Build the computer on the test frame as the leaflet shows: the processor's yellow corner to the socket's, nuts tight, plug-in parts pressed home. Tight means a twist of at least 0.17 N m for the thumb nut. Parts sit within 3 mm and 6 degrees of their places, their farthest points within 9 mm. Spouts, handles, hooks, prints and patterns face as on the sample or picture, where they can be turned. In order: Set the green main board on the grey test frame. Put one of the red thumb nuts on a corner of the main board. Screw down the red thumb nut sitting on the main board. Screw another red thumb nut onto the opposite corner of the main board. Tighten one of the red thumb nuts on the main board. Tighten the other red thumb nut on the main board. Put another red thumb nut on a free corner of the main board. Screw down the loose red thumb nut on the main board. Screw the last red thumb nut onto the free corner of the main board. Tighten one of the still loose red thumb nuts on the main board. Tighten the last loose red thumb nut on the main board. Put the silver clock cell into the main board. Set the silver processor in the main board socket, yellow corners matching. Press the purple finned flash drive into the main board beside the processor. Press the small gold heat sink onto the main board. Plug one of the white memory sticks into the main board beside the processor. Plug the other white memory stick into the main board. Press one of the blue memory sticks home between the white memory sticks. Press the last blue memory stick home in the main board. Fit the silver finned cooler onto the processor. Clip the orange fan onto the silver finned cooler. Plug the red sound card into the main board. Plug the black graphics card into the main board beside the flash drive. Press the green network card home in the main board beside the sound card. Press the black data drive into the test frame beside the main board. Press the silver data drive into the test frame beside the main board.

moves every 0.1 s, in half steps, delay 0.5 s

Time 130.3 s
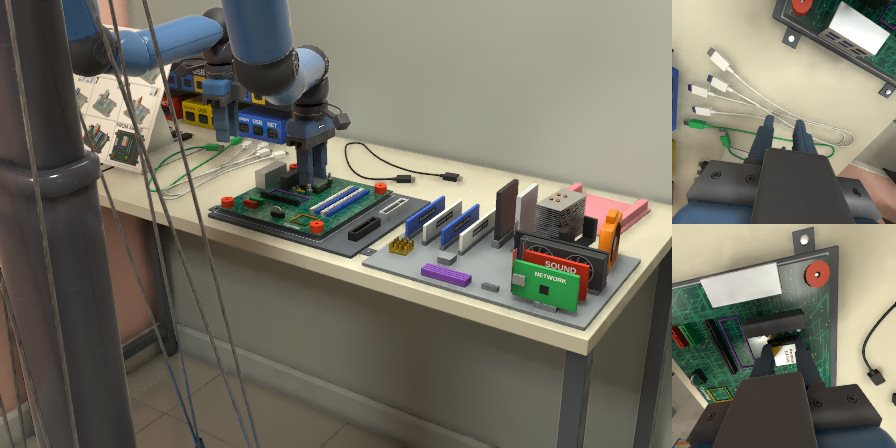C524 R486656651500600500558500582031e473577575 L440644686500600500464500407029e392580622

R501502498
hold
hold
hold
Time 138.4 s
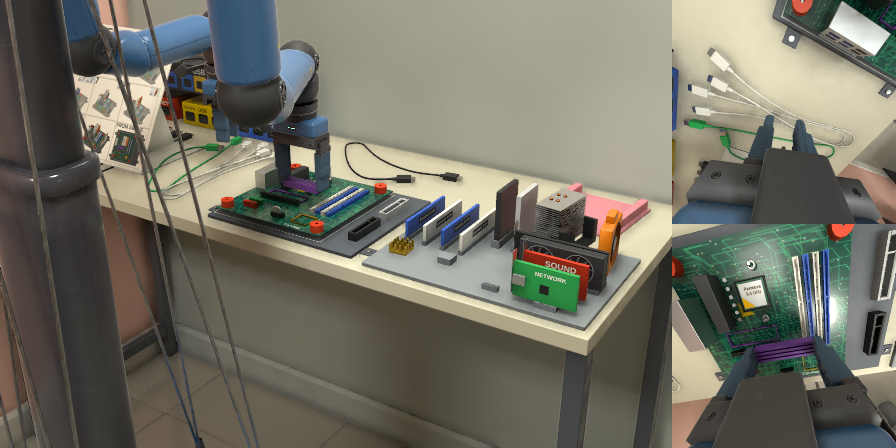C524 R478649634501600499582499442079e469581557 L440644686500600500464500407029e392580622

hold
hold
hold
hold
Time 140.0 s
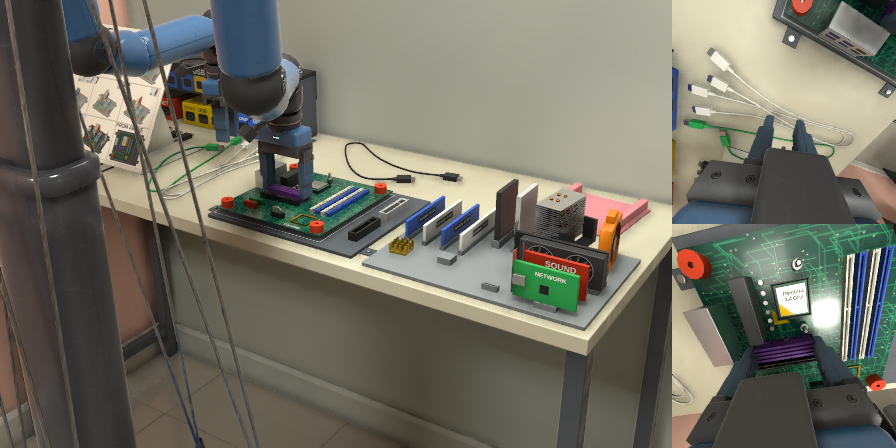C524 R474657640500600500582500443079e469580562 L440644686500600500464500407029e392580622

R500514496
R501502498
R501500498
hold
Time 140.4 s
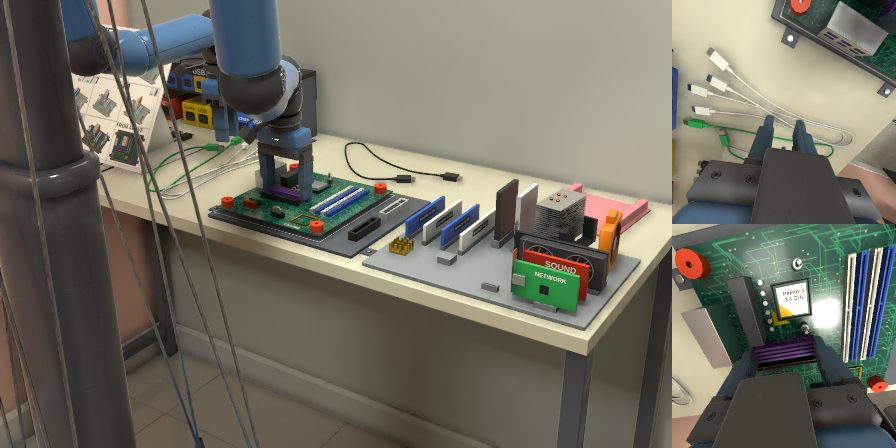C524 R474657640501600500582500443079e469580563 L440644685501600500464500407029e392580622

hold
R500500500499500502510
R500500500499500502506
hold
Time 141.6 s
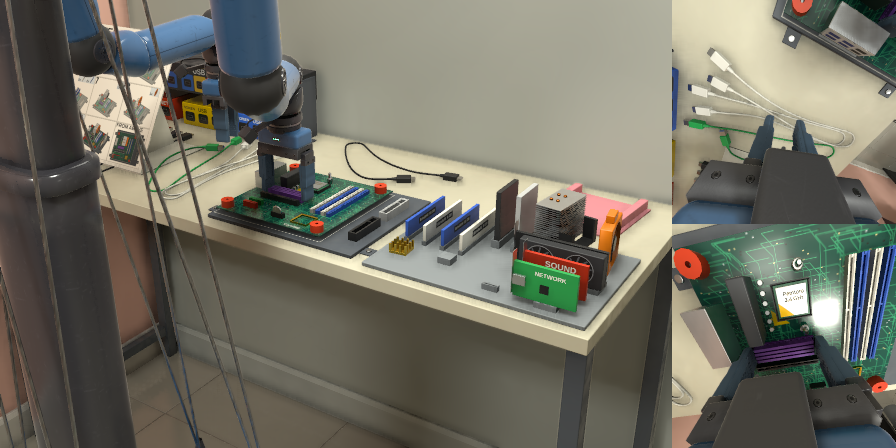C524 R474657640500600500582500443085e469580562 L440644686500600500464500407029e392580622

R500494500
hold
hold
hold
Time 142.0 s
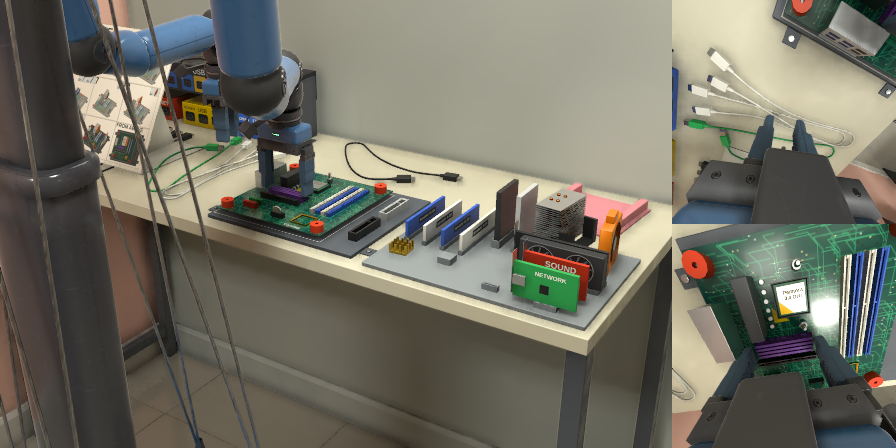C524 R474654640500600500582500443085e469580561 L440644686500600500464500407029e392580622

R501484498500500500460
R507470492500500500460
R526470471500498500460
R546478448500496500464
R564490429500496500500
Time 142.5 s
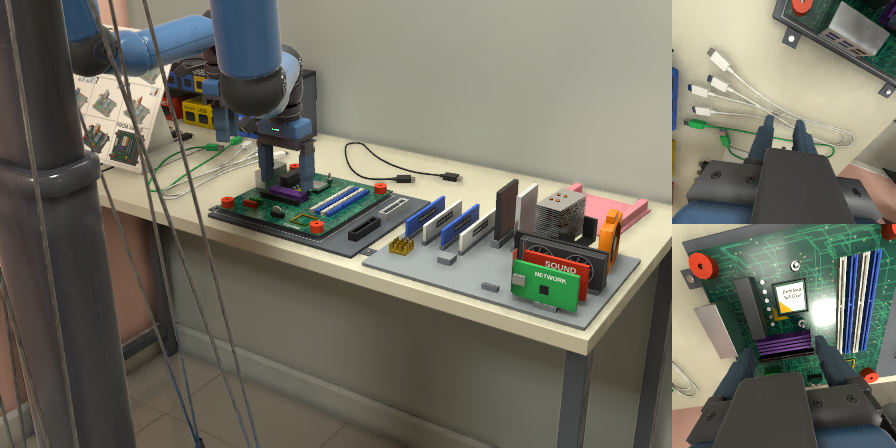C524 R474653640500600500582500443085e469580561 L440644686500600500464500407029e392580622

R576500417500496500500
R581504411501496498500
R581504411499496497500
R581504411498494499500
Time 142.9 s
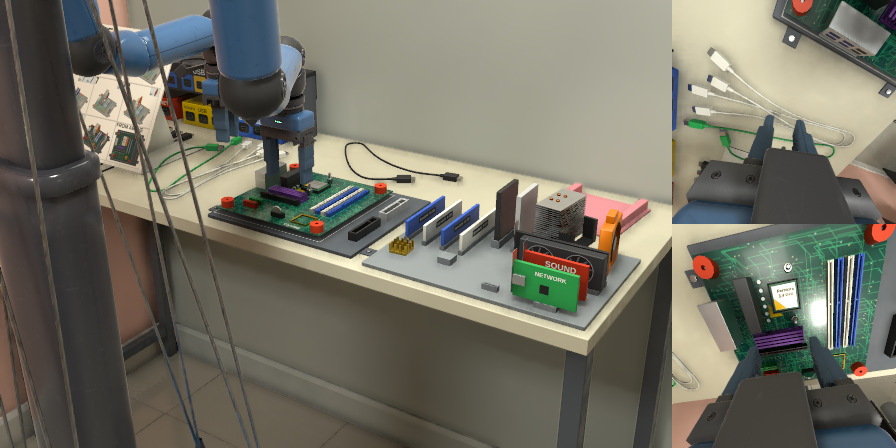C524 R478647635500600500583500444055e469581554 L440644686500600500464500407029e392580622

R583504412498494499500
R583504412499496497500
R580504412499496497500
R574506420498494499500
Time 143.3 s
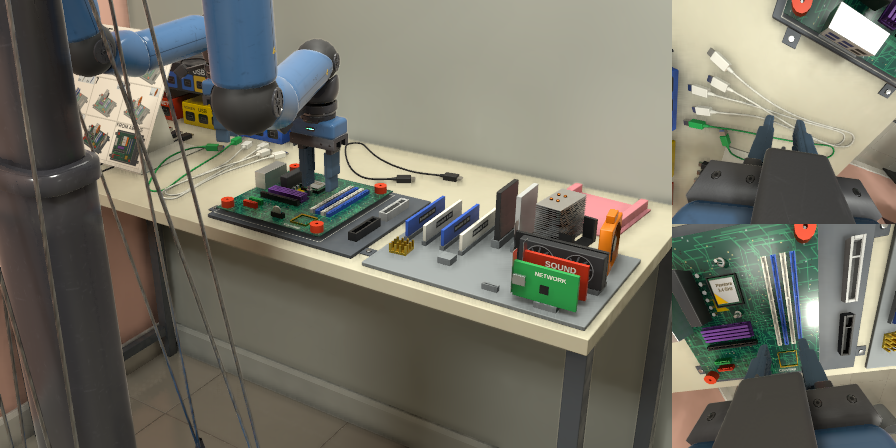C524 R495647617499600501584501446041e466582541 L441644686500600500464500407029e392580622

R563510430
R543524453499498497500
R523536476
R509528492
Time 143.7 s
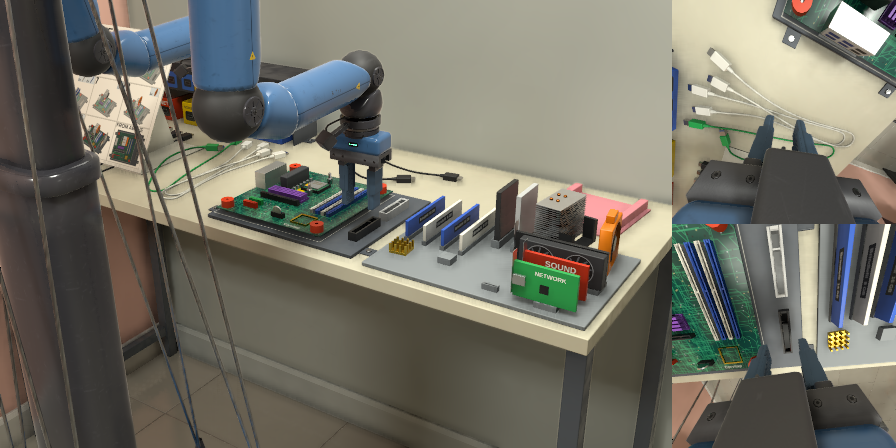C524 R513647597499600501586501450041e461581537 L440644686500600500464500407029e392580622

R504512498
R502504501
hold
hold
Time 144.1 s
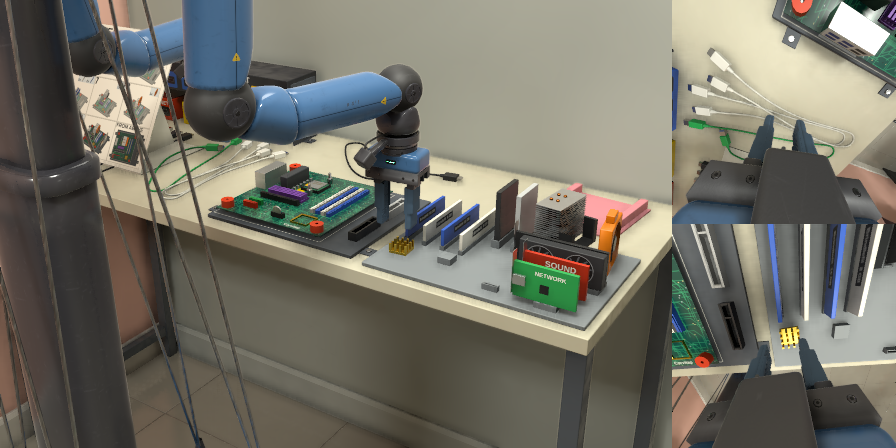C524 R524651584499600501588501452041e460582539 L441644686500600500464500407029e392580622

hold
R500500500
hold
hold
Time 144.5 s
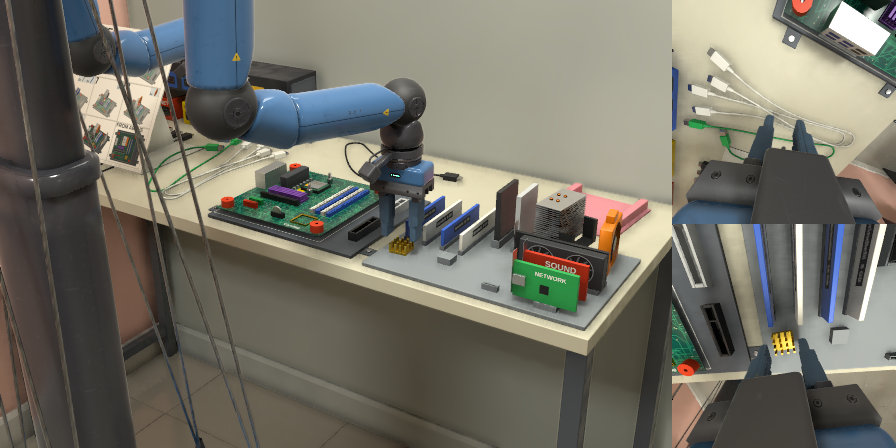C524 R525654584500600500588500452041e460582539 L440644686500600500464500407029e392580622

R500512500499502502500
R500522500499504502500
R500522500
R500518500
hold
R498502499
hold
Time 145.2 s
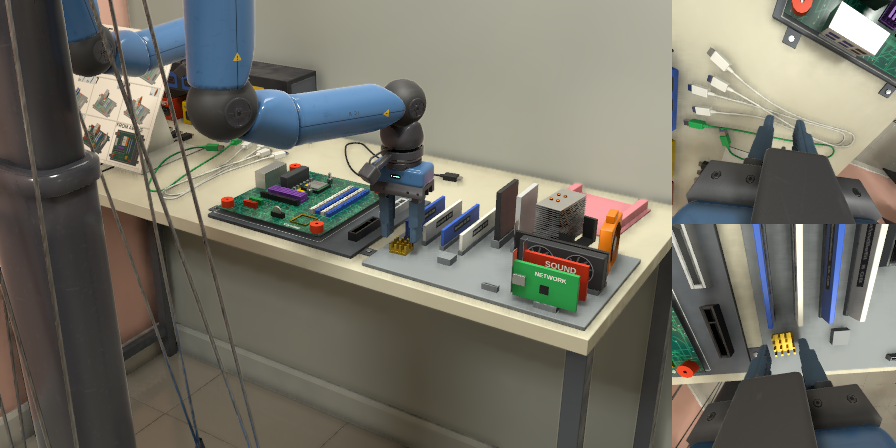C524 R525656584500600500587500451041e461582540 L440644686500600500464500407029e392580622

hold
R500498500500500500480
hold
R500500500
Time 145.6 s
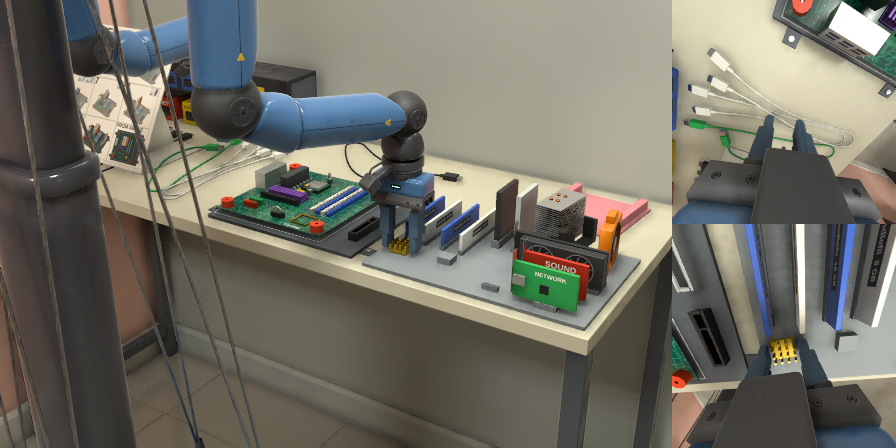C524 R525659584499600500587500450041e461582540 L441644686500600500464500407029e392580622

hold
hold
hold
R500496500
R499482502
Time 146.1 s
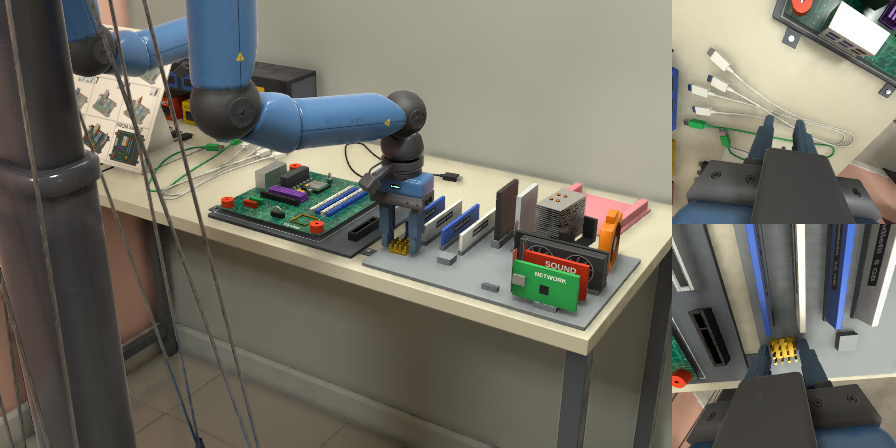C524 R525659584499600500587500450038e461582540 L440644686500600500464500407029e392580622

R493468505
R468462519500502500500
R442464536500504500500
R419474553500504500500
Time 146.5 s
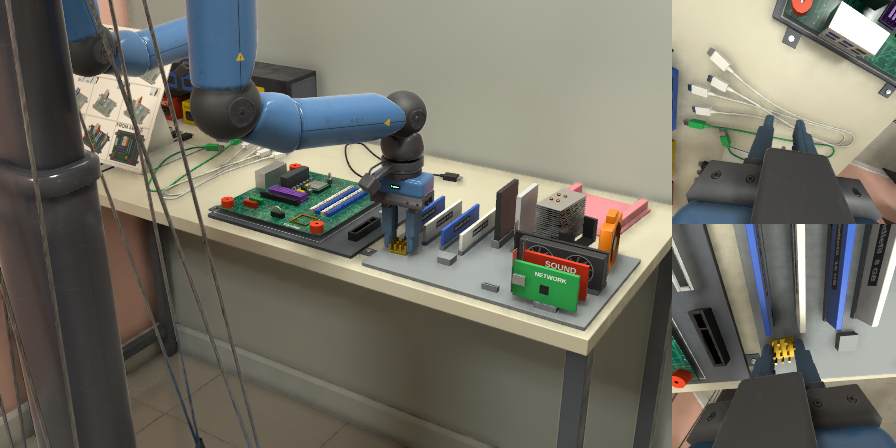C524 R525659584499600500587500450030e461582540 L440644686500600500464500407029e392580622

R401486563500506500500
R395492566502506501500
R396494565501506503500
R405496561501506503500
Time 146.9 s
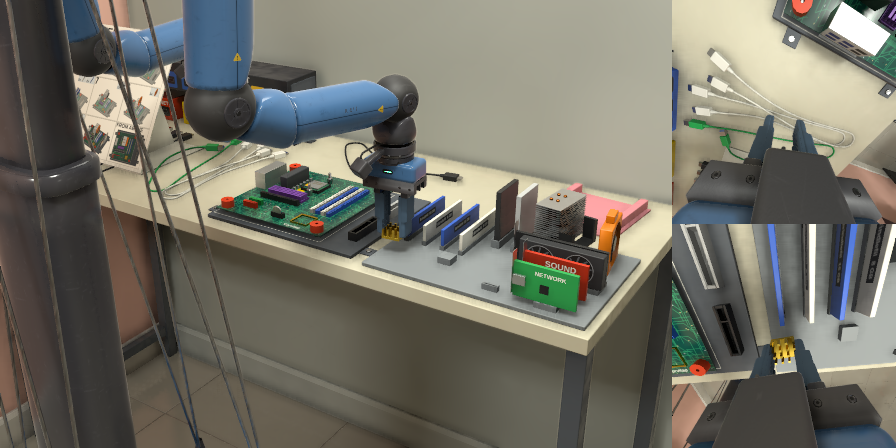C524 R518652588500600499586500449030e459581536 L441644686500600500464500407029e392580622

R418500554502506501500
R444518537
R469532521501502503500
R486526508
